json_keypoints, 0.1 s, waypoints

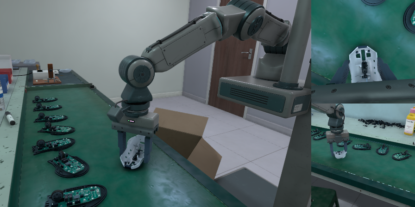R 1 691 27, 2 0 -100, 76 65 1, 60. Camera -432 894 314, 82 -50 -29, -51 -86 4
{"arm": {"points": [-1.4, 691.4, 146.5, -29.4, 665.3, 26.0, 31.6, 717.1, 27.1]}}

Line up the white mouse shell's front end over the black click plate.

{"arm": {"points": [5.9, 681.4, 136.5, -24.8, 665.9, 16.3, 28.9, 711.4, 17.3]}}
